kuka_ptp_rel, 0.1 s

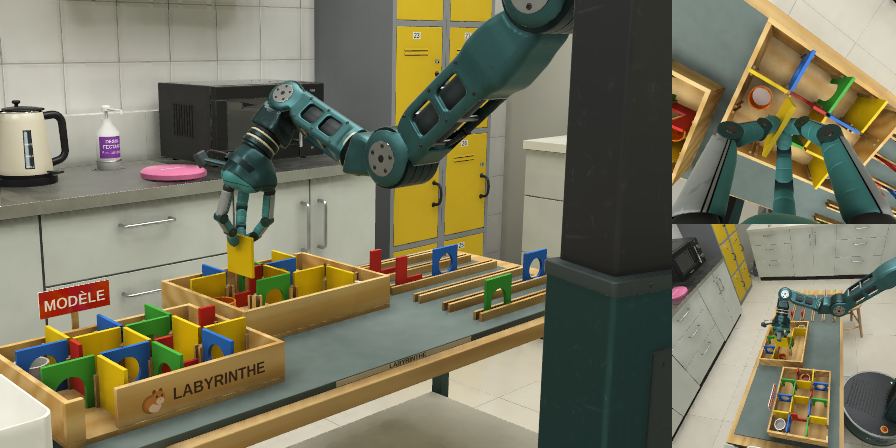R joints -17 42 69 43 -98 98, 585 239 158, 16 9 -98, 29 -95 -4, 2, tips 0 -14 152, 6 3 150, -6 3 151. Torso joints 716. Base. Camera -803 723 486, 88 -42 -20, -43 -90 0

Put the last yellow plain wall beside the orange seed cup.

PTP_REL {A1 0.01, A2 -0.35, A3 -1.04, A4 -0.11, A5 1.01, A6 -0.96}
GRIP(1.0)
